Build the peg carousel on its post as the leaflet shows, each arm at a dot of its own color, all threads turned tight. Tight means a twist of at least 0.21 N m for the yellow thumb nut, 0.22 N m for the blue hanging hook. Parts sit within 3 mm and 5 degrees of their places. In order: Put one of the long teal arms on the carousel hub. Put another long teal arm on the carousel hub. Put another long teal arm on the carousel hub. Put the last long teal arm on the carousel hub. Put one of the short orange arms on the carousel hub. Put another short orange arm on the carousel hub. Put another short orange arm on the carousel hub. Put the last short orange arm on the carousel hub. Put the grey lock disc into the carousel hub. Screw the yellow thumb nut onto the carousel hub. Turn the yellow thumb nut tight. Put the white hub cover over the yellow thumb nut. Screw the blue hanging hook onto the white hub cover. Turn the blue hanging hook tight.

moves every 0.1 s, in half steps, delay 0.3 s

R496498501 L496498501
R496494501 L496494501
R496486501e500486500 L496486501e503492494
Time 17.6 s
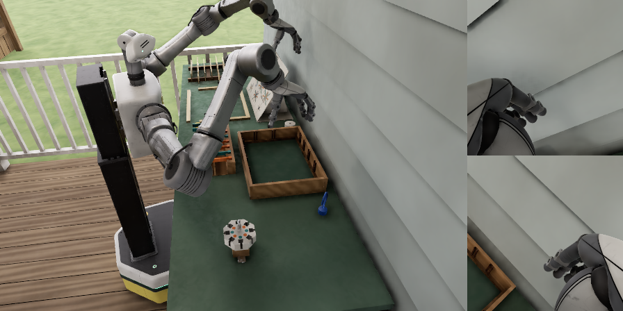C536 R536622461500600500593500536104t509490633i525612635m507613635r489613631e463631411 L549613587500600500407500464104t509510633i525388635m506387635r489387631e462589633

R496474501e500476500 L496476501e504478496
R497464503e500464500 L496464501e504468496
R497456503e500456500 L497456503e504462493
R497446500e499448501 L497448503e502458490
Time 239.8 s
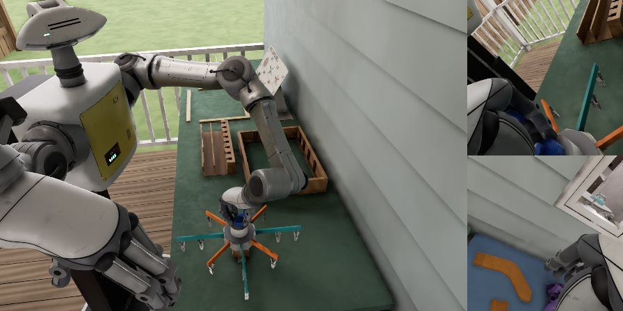C536 R465575299500600500599500483104t509490633i525612635m507613635r489613631e377585293 L497675410499600500577500436025t515472634i525432636m507431636r489440632e499589465

Lt499508500i499488499m500490499r500491499
Lt499509500i500488499m500490500r500488500
Lt499509500i500490500m500490500r500484500
Li500493500
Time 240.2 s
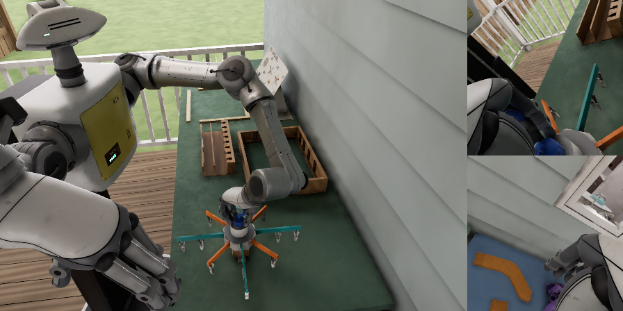C536 R465575299500600500599500483104t509490633i525612635m507613635r489613631e377585293 L497675410499600500577500436034t514476634i525427636m507425635r489433632e499589465

Lt500502500r500491500
Li500499500
Lt500499500
hold
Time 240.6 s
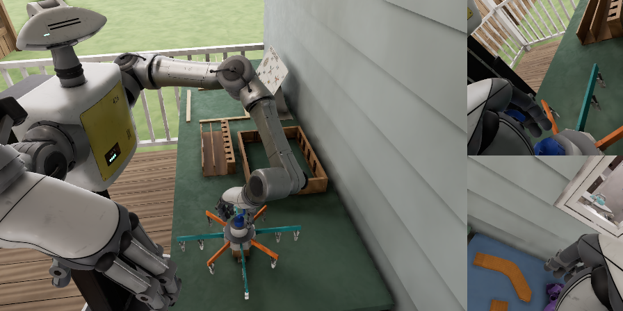C536 R465575299500600500599500483104t509490633i525612635m507613635r489613631e377585293 L497675410499600500577500436057t513486634i525413635m507414635r489415631e499589465

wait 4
L499496501
L499484501
L497466503
L497448503
L497434503
L498416504
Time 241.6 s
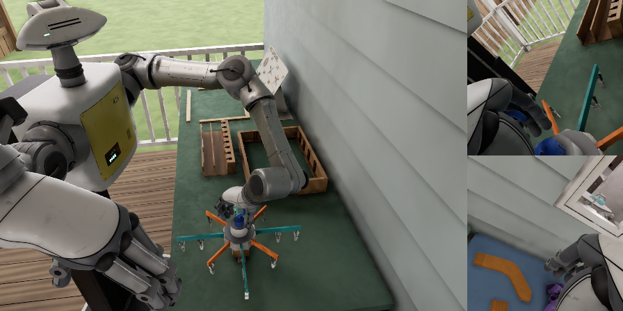C536 R465575299500600500599500483104t509490633i525612635m507613635r489613631e377585293 L497674410499600500577500436056t513485634i525413635m507413635r489413631e499588465

L499402499e489442500
L502400476
L506412453
L506432437
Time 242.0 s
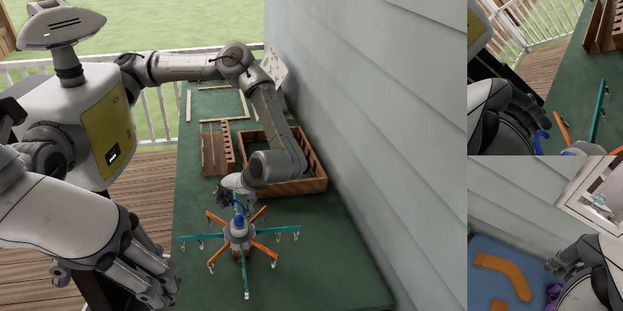C536 R465575299500600500599500483104t509490633i525612635m507613635r489613631e377585293 L497659410500600500577500436056t513485634i525413635m507413635r489413631e498579468

L506448431
L506464445
L503476465
L499488484
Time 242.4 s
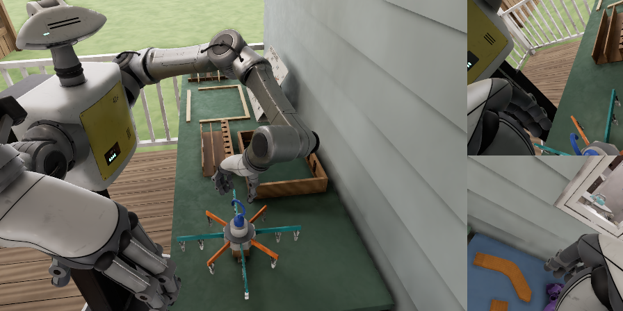C536 R465575299500600500599500483104t509490633i525612635m507613635r489613631e377585293 L498640401499600500577501436056t513485634i525413635m507413635r489413631e493571460

hold
hold
hold
L498502507499488499500t500502500i500498500m500498500r500498500
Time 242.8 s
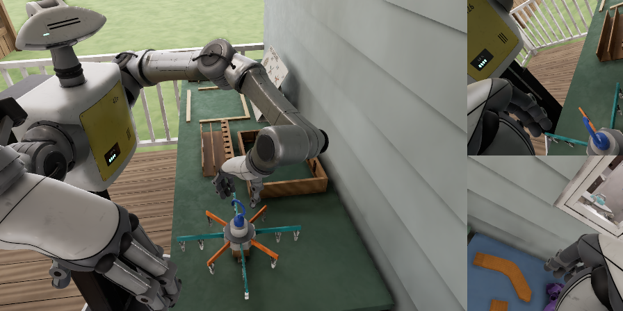C536 R465575299500600500599500483104t509490633i525612635m507613635r489613631e377584293 L499634392499600500577501436056t513485634i525413635m507413635r489413631e488573450

L497506511499476499500t499505500i500495500m500495500r500494500
L495508518500462500500t499507500i500492500m500492500r500492500
L495508521500448500500m500494500
L496510523500440500500
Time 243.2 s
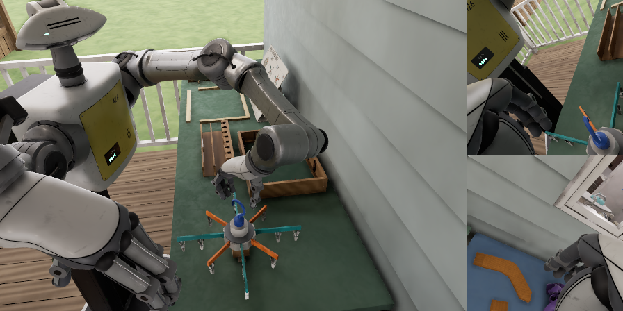C536 R465575299500600500599500483104t509490633i525612635m507613635r489613631e377584293 L499635392500600500579500439056t513485634i525413635m507413635r489413631e489573452

L496512523499436501500e529496566
L495512521499436501500t500501500
L495510521499436501500
L495510521499436501500
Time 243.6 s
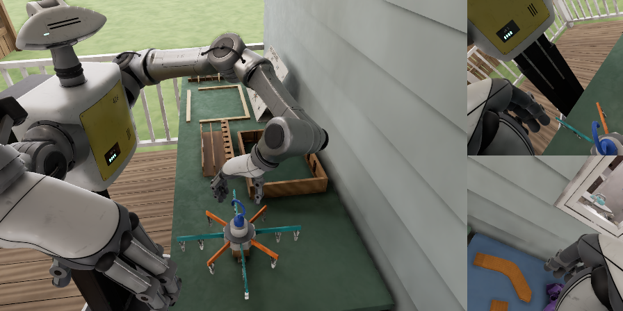C536 R465575299500600500599500483104t509490633i525612635m507613635r489613631e377585293 L499638396501600500597499477071t512492634i525405635m507405635r489405631e496572467

L496512523499434501500
L496512523499434501500
L496512523497436500500
L495512521497436500500
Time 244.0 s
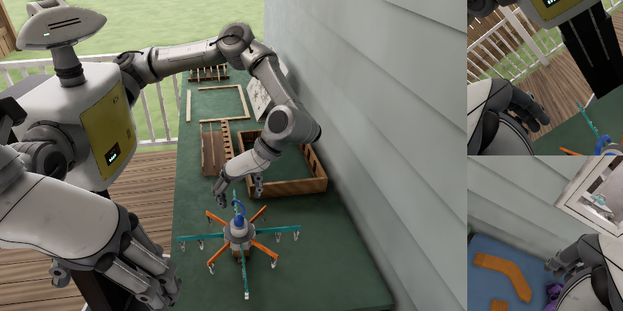C536 R465575299500600500599500483104t509490633i525612635m507613635r489613631e377585293 L498640399501600501598499520072t511493634i525405635m507405635r489405631e500570479

L495512521497436500500
L496514523497436500500
L495518524499440501500
L493542528499460501500
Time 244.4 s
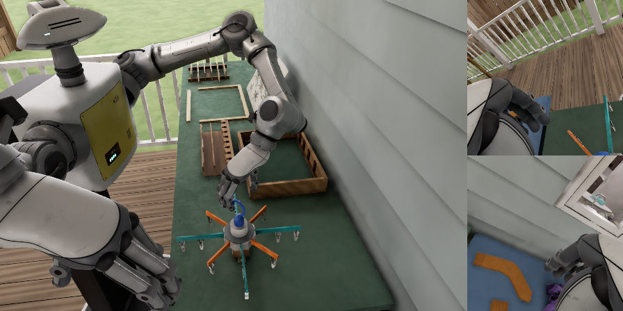C536 R465575299500600500599500483104t509490633i525612635m507613635r489613631e377585293 L498643403501600501576499565072t511493634i525405635m507405635r489405631e501566496

L495566530499484499500
L497564520499496499500
L498546507
L498526504
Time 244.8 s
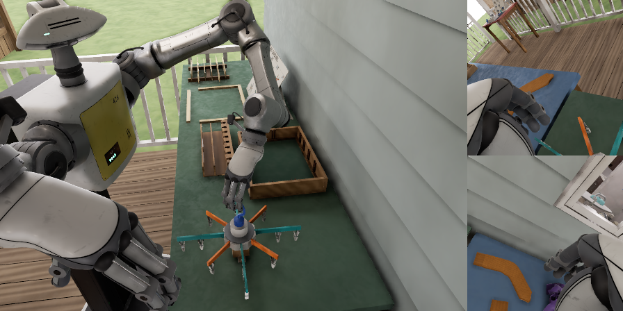C536 R465575299500600500599500483104t509490633i525612635m507613635r489613631e377585293 L497649408500600501544500590072t511493634i525405635m507405635r489405631e500562506

hold
hold
hold
L499512501t500498500i500502500m500502500r500501500
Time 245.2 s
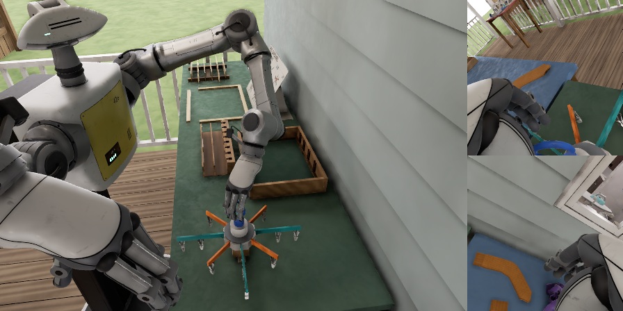C536 R465575299500600500599500483104t509490633i525612635m507613635r489613631e377585293 L497660410500600500542500591072t511493634i525405635m507405635r489405631e502568507

L499528501t501495500i500505500m500505500r500505500
L499540501i500505500
L498546504t501495500i500505500m500505500r500505500
L498544504t501496500i500505500m500505500r500505500
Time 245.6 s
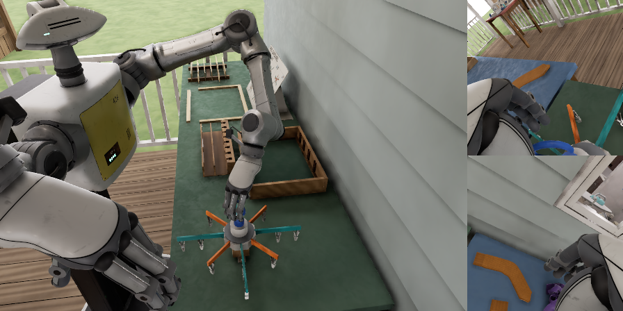C536 R465575299500600500599500483104t509490633i525612635m507613635r489613631e377585293 L497662410500600500542500591070t512492634i525406635m507406635r489405631e503571506

L497536503t501496500i500505500m500505500r500505500
L497524503t501496500i500505500m500505500r500505500
L499512501t501496500i500505500m500505500r500505500
Lt501496500i500505500m500505500r500505500
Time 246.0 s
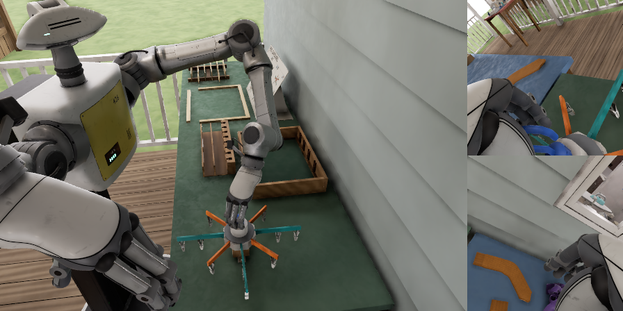C536 R465575299500600500599500483104t509490633i525612635m507613635r489613631e377585293 L497672410500600500542500591057t513486634i525413635m507413635r489413631e504578505

Lt501496500i500505500m500505500r500505500
Lt501496500i500505500m500505500r500505500
Lt501496500i500505500m500505500r500505500
Lt501496500i500505500m500505500r500505500
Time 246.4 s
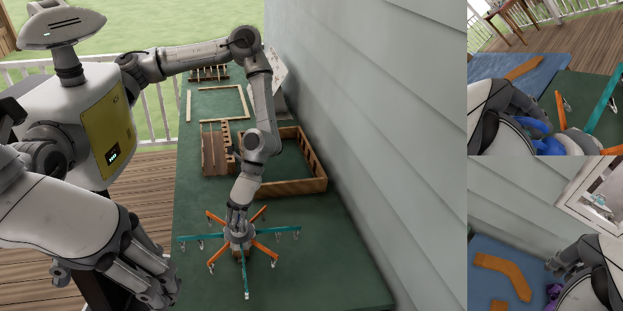C536 R465575299500600500599500483104t509490633i525612635m507613635r489613631e377585293 L497675410500600500542500591045t513481634i525420635m507420635r489419632e505579504

Lt501496500i500505500m500505500r500505500
Lt501496500i500505500m500505500r500505500
Li500505500m500505500r500505500
Lt501496500i500501500m500505500r500505500
